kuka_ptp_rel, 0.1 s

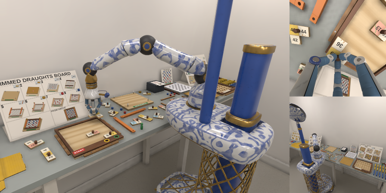R joints -48 59 -2 61 2 60 -47, 471 439 67, -1 -2 -100, -6 100 -2, 6, tips 0 -11 145, 10 6 146, -9 5 145. Torso joints 552. Base. Camera -431 859 542, 69 -62 -36, -66 -75 3

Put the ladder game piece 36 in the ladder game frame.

PTP_REL {A1 -0.04, A2 0.62, A3 0.05, A4 -0.26, A5 -0.03, A6 -0.39, A7 0.08}
GRIP(0.0)
